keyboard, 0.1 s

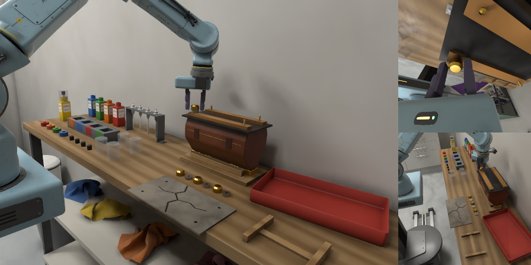R 12 165 843, 0 100 1, 100 0 -7, 33. Base. Camera 350, 1 28 96, 100 -5 0

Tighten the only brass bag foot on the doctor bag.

> a1 w3 q13
